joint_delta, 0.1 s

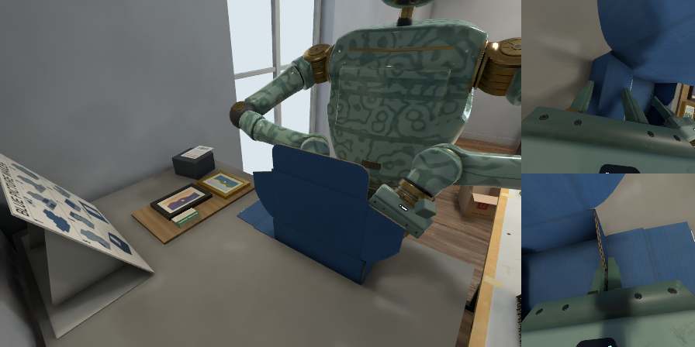R joints 67 33 -96 119 55 -103 126, 449 -110 23, 58 -3 -82, -2 -100 2, 3. L joints 65 47 -83 122 60 -70 105, 458 101 65, 45 -37 -81, -2 -91 41, 50. Torso joints 348. Base. Camera 915 194 474, -67 -57 -48, -62 78 -5

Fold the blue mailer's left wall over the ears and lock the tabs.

R498491495492498486506497 L512455479501486383564497 B500500500
